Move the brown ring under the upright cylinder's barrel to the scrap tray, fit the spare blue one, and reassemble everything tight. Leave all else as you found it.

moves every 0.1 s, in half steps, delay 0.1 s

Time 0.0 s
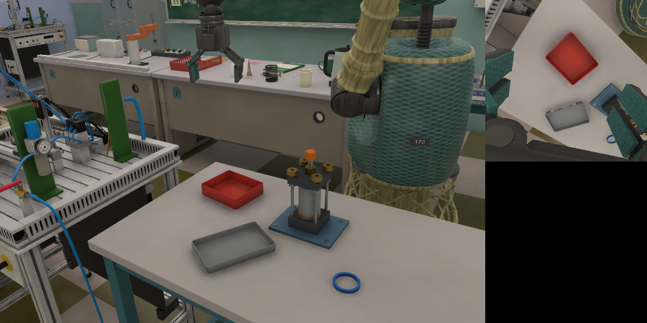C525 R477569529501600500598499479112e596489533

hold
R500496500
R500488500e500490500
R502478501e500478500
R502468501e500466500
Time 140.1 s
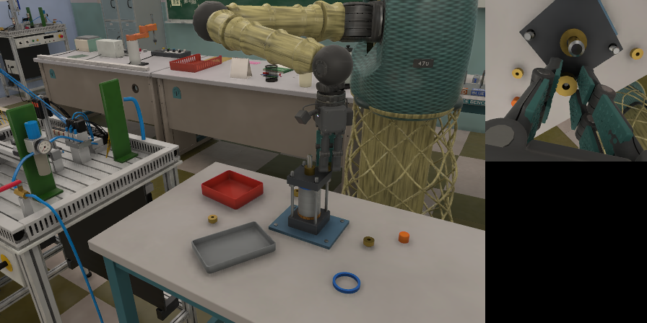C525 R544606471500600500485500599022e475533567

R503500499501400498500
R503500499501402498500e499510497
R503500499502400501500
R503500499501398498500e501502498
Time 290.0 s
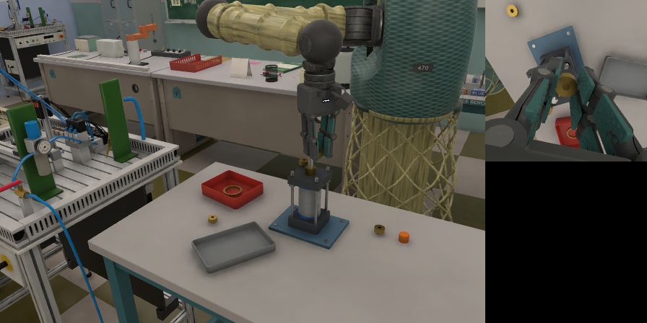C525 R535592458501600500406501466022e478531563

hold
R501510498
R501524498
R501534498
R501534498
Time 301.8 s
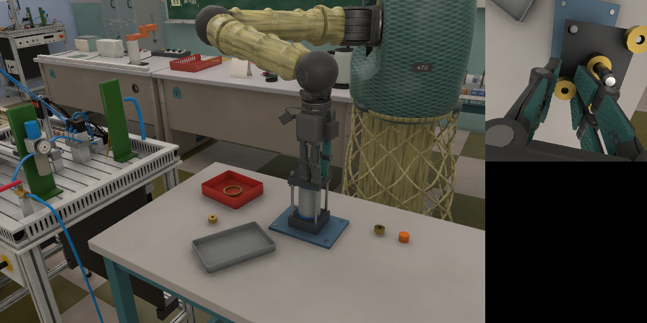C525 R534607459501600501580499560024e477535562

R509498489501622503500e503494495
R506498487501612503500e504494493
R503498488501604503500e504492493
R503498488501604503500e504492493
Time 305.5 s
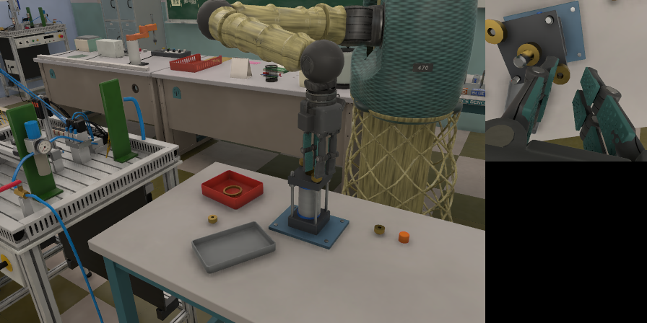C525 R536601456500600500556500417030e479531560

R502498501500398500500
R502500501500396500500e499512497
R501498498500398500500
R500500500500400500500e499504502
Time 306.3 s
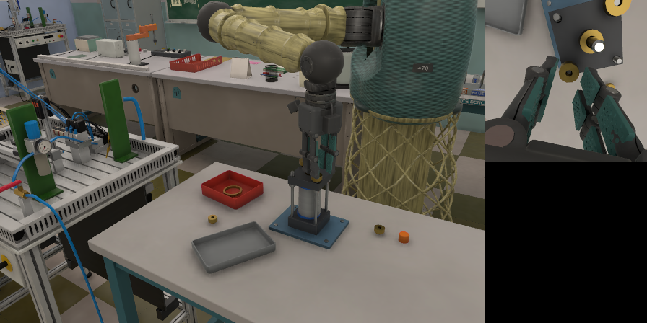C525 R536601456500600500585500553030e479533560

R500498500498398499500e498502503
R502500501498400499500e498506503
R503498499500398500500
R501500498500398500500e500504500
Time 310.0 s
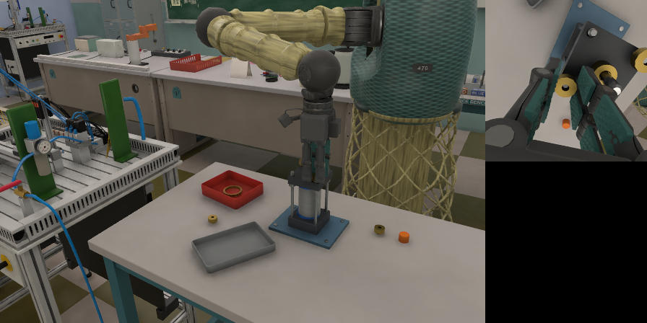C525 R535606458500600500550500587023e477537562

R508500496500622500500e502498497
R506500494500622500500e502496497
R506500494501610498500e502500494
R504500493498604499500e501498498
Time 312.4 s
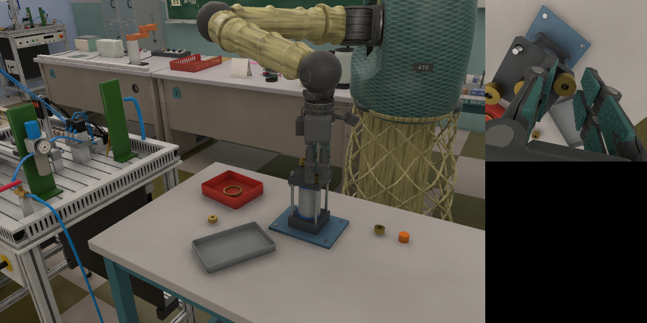C525 R536606458501600500476500403031e478532561

R502476497499460502500
R502486494500438500500
R503492492500418500500e502500497
R503498492500404500500e503510492
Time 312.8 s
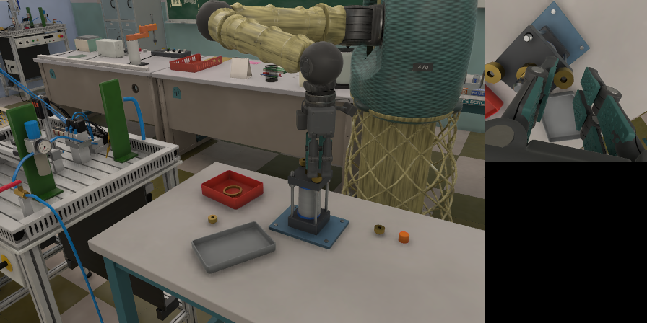C525 R536602457500600500512500401031e478532561

R502500497500400500500e502510494
R501500498500398500500
R502500501500398500500e500504500
R503498499500398500500
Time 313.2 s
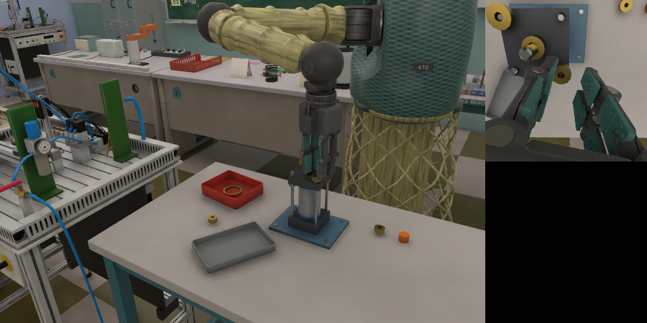C525 R536602456500600500571500429031e479533560

R500500500500398500500e499506502
R500498500500400500500
R502500501500398500500e498510499
R503496499498398499500
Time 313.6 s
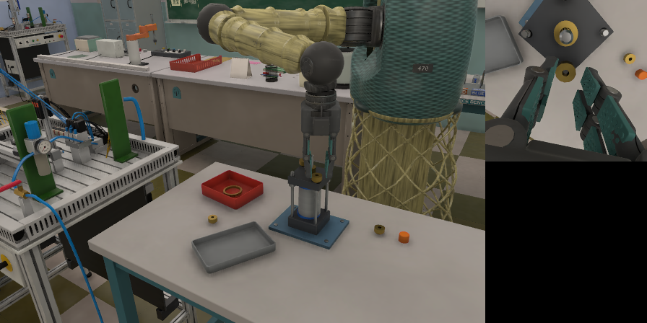C525 R536602456500600500600500497031e479534560

R500500500500398500500e498504503
R502500501500398500500
R503500499500400500500e499506502
R503498499500400500500
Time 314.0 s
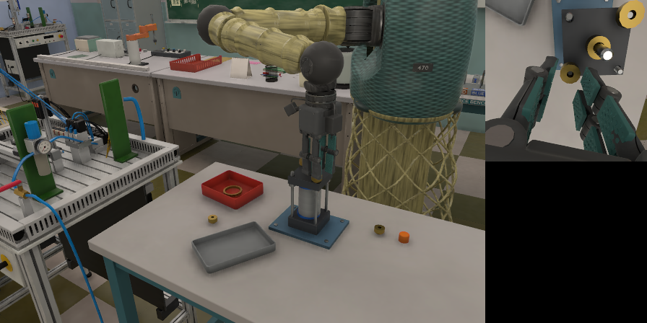C525 R536602456500600500567500575031e478535560

R502500501500398500500e499510497
R500498500500398500500
R500502500500398500500e499504502
R502500501498398499500
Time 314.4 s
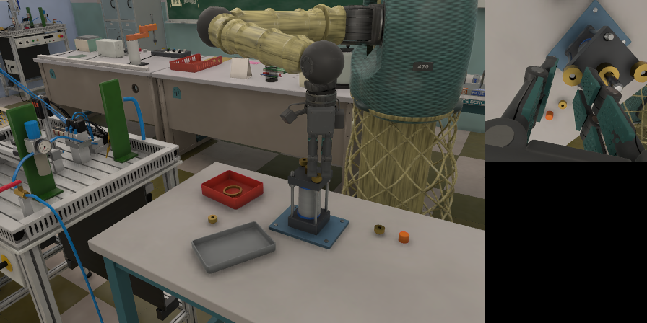C525 R536602456500600500506500600031e478536560

R502498501500398500500e499506502
R502496501500398500500
R502500501500398500500e499506502
R501500503500398500500
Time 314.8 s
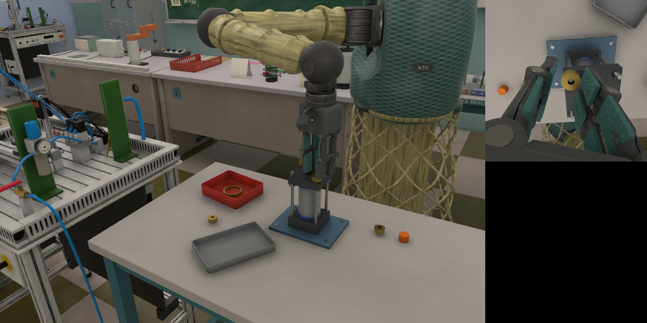C525 R536602456500600500435500576031e478537560

R501502506500398500500e496506507
R501502506498398499500e495508508
R500506507500402500500
R498516506500422500500e497510505
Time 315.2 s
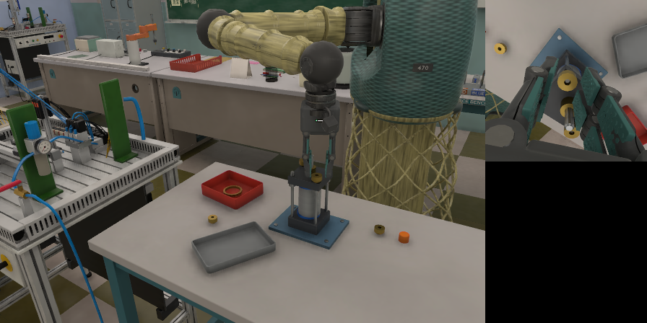C525 R536602457500600500400500499031e477538561

R501524503500448500500e498518499
R502522501500474500500
R503510499500492500479
R502502501500498500500
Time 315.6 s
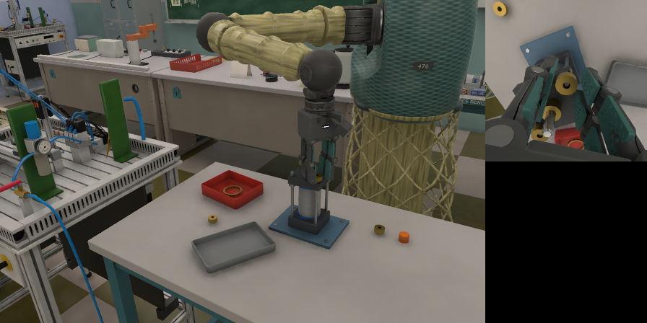C525 R536606458500600500406500467031e477540561

hold
hold
hold
hold
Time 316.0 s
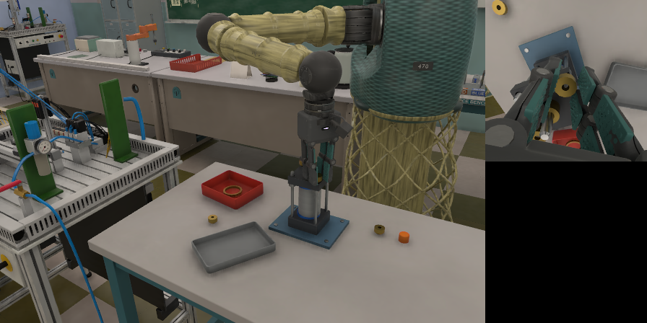C525 R535607458500600500406500466023e477541561

R502498501500530500500
R502500501500562500500e500500500
R503500502500582500500
R503500502500594500500e500500500
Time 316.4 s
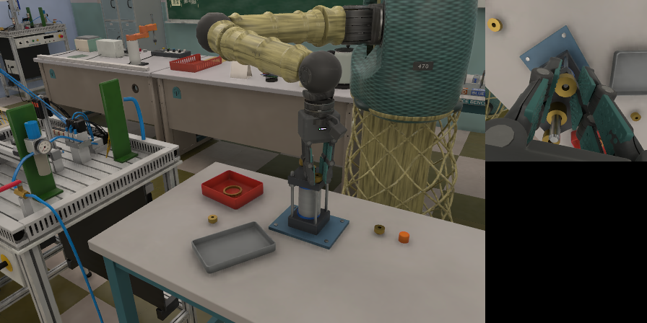C525 R535607458500600500400500504023e477540562

R504500501500600500500
R504500501500602500500e501498498
R504500501500600500500
R504500501500608500500e501500498
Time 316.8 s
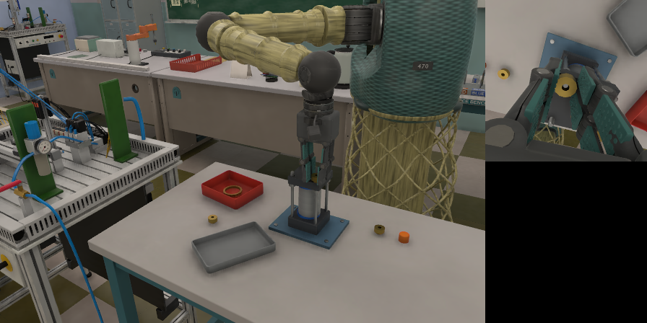C525 R535607458500600500427500568023e477539562

R506500502500610500500
R507500500501606498500e500498500
R507500500501602498500e501500498
R506500499501600498500e501500498
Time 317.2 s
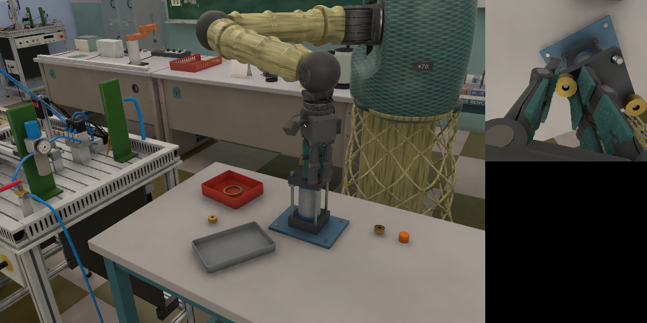C525 R535607458500600500488500599023e477539562

R507500497501600498500e501498498
R507500497501602498500e501498498
R507500497501602498500e501498498
R507500497500604500500e501498498
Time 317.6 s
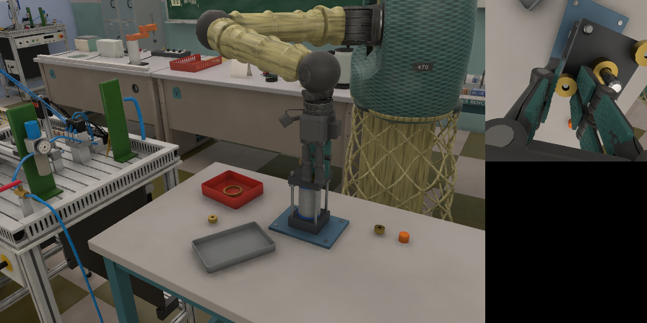C525 R535607458500600500555500583023e477539562

R505500496500620500500e502498497
R505500496500618500500
R505500496500606500500e500498500
R503500495500602500500
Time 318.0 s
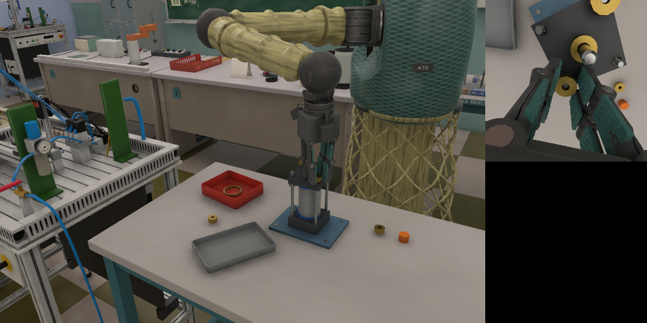C525 R535607458500600500598500518023e477538562

R503500495500602500500e501502496
R503500495500600500500
R503500495500602500500e501498498
R504500498500608500500
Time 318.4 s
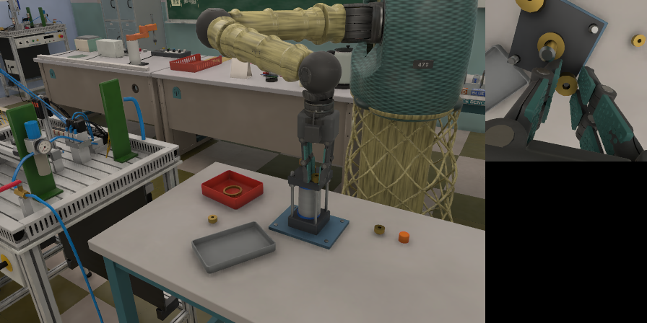C525 R535607458500600501582500443023e477537561

R507500500500618500500e500502500
R507500500500610500500
R507500500500602500500e500498500
R506500499500592500500
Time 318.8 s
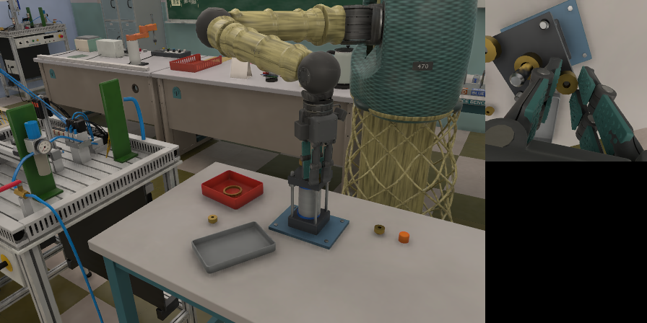C525 R535607458500600500523500403022e477537561

R506500499500580500500e501498498
R507500497500552500500
hold
R507500497500504500500
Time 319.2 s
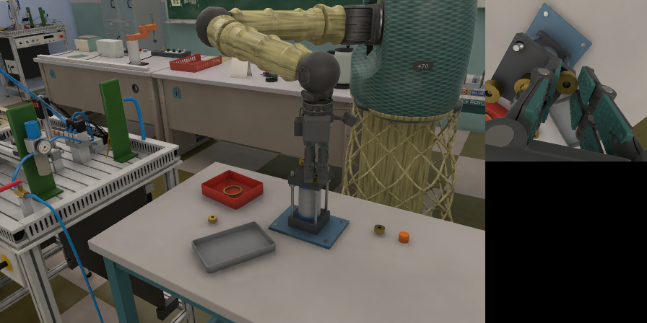C525 R535607458500600500475500403022e477537562

hold
R507500497500500500510
R507500497500500500508
hold
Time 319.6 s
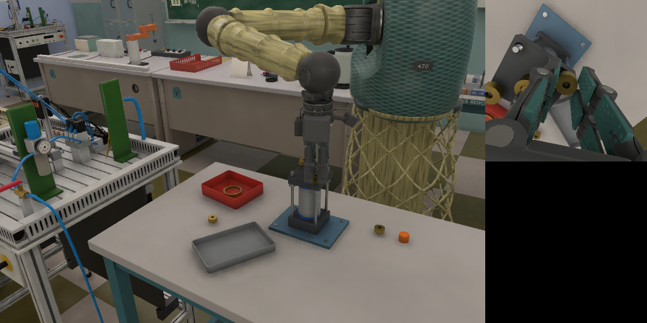C525 R535607458500600500475500403030e477536562

hold
hold
R500488500500496500500
R502476501500490500500
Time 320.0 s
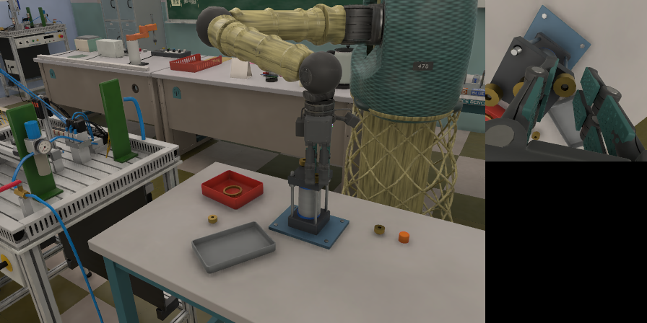C525 R536607458500600500475500403031e478536561

R504472498500472500500
R503478495500450500500e501496498
R503490492500426500500e503508492
R503498492500408500500e504510491
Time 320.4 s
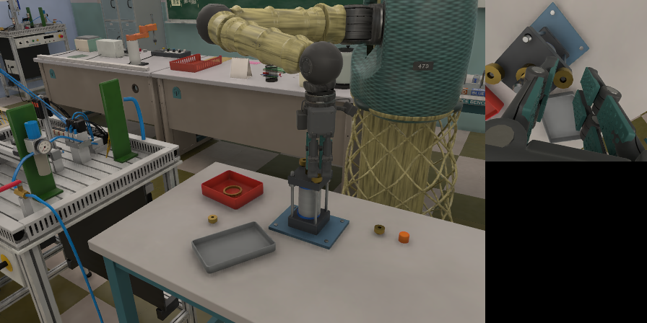C525 R536602457500600500503500400031e478535561

R502500494500400500500e502500497
R501500498500398500500e501500498
R503498499500396500500
R503498499498398499500e498504503
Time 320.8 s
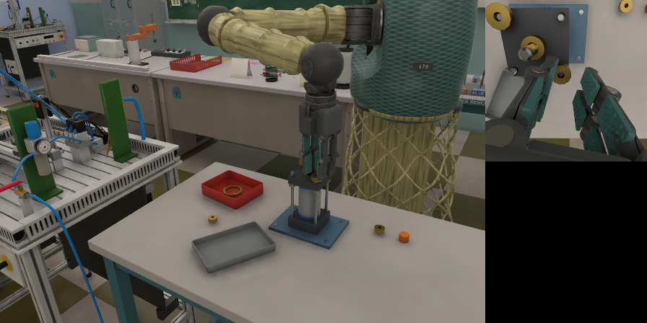C525 R536602456500600500571500429031e478536560

R501500503498398499500e497508505
R498500506500398500500e497506505
R500502507500398500500e497506505
R502506508500398500500
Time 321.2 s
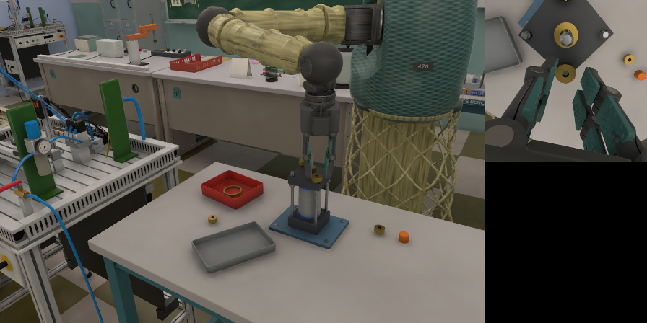C525 R536602457501600500600500498031e478536561

R500514507499416502500e496510507
R501522503499442502500e497512505
R500522500500468500500e499510502
R501512498500488500480e499504502
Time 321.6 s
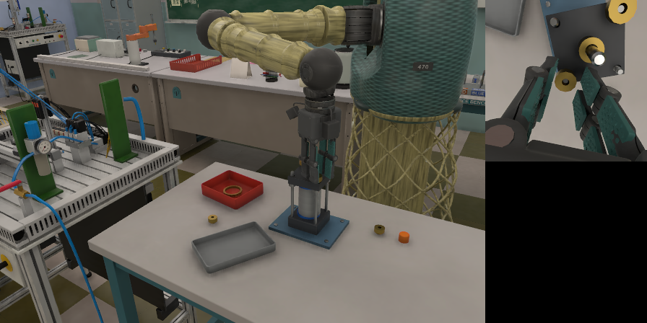C525 R536606458500600500585500552031e477539561

Re499502502
R502500501
hold
hold
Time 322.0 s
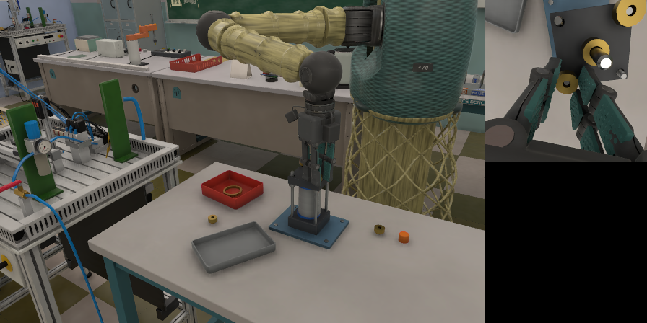C525 R536607458500600500585500553023e477539561

hold
R502500501500526500500
R502500501500554500500
R502500501500578500500e500500500
R502500501500594500500
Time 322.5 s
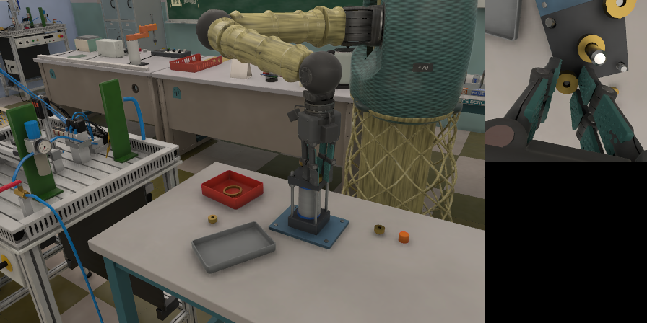C525 R535607458500600500593500536023e477538561

R503500502500600500500e500500500
R503500502500602500500
R503500502502604501500e501498498
R505500503502604501500
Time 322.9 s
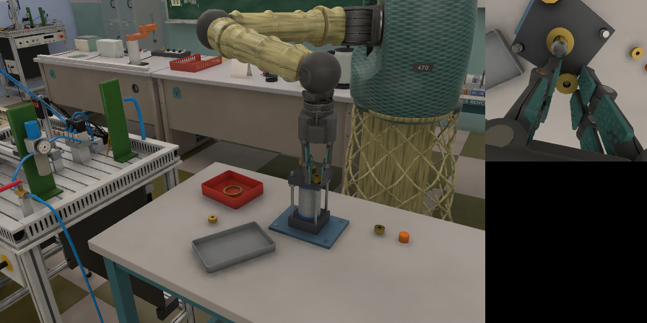C525 R535607458500600499590500456023e477538562

R506500502501606498500e501500498
R506500502500614500500
R506500502500612500500e501498498
R507500500500608500500e500500500
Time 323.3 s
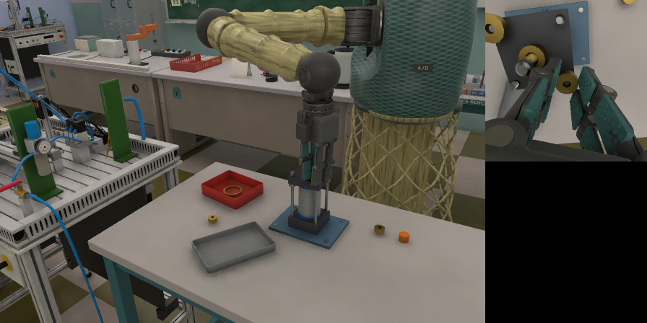C525 R535607458500600500537500407023e478537561

R504500498501592498500
R504500498500574500500e500498500
R504500498500546500500
hold
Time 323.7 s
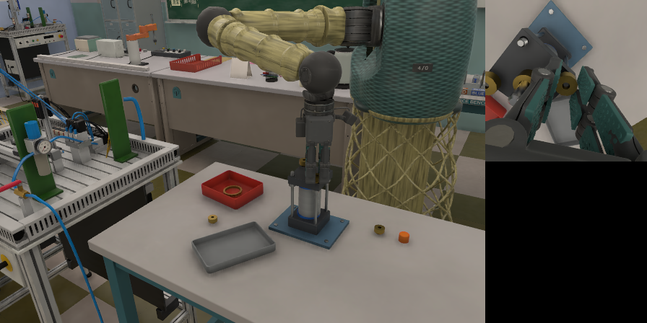C525 R535607458500600500485500401022e478537561

hold
R504500498500514500510
R504500498500512500509
hold
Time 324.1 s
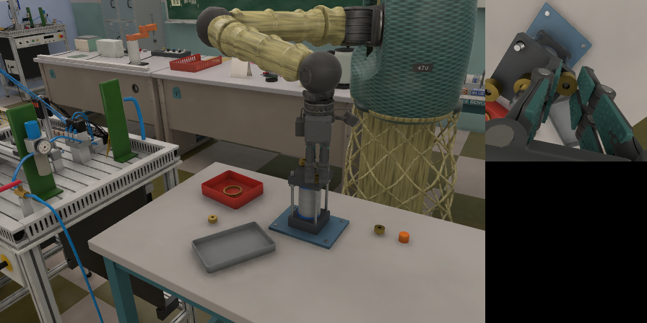C525 R535607458500600500480500402022e478537561

hold
hold
hold
R504494498498510499500
